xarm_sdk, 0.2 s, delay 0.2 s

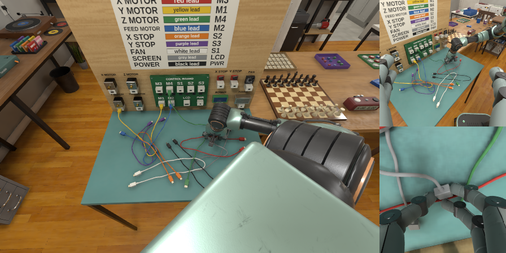R 362 -449 26, 17 -22 -96, 87 49 5, 12, tips 0 -18 146, 12 18 147, -12 4 146. L 431 128 495, 0 -96 -29, -100 0 0, 126, tips 0 75 145, 12 -74 147, -12 -74 147. Base. Camera 107 -52 687, 45 -42 -78, -68 -73 0
right.set_servo_cartesian([362.3, -448.5, 26.0, 177.3, 15.7, 118.6])
right.set_gripper_position(80)
right.move_thumb(0.0, -17.8, 145.5)
right.move_index(11.5, 17.9, 147.1)
right.move_middle(-11.5, 4.4, 146.2)
left.set_servo_cartesian([431.1, 127.9, 494.6, 179.4, -73.1, -89.5])
left.set_gripper_position(850)
left.move_thumb(0.0, 75.1, 145.5)
left.move_index(11.5, -74.1, 146.5)
left.move_middle(-11.5, -74.1, 146.5)
base.move(0.0, 0.0, 0.0)

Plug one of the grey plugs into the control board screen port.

right.set_servo_cartesian([361.9, -448.6, 25.1, 177.3, 15.7, 118.6])
right.set_gripper_position(0)
right.move_thumb(0.0, 4.6, 135.0)
right.move_index(11.5, -0.4, 139.7)
right.move_middle(-11.5, -11.3, 137.8)
left.set_servo_cartesian([431.3, 127.7, 494.6, 179.5, -73.1, -89.6])
